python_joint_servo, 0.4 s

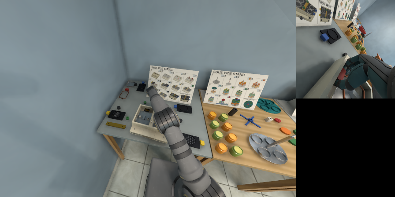R joints -43 57 -25 62 -8 88 118, 499 155 67, -13 0 -99, -6 -100 0, 32, tips 14 14 105, 20 60 106, 3 56 105. Torso joints 580. Base. Camera 19 177 694, 69 15 -71, 21 -98 0
arm.servo_j([-0.751, 0.999, -0.433, 1.080, -0.147, 1.536, 2.054])
arm.gripper.move(0.032)
arm.move_thumb(0.014, 0.014, 0.105)
arm.move_index(0.020, 0.060, 0.106)
arm.move_middle(0.003, 0.056, 0.105)
torso.move(0.580)
base.move(0.000, 0.000, 0.000)

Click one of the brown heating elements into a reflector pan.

arm.servo_j([-0.749, 0.999, -0.435, 1.075, -0.151, 1.539, 2.047])
arm.gripper.move(0.054)
arm.move_thumb(0.013, 0.005, 0.104)
arm.move_index(0.020, 0.076, 0.105)
arm.move_middle(0.004, 0.074, 0.104)
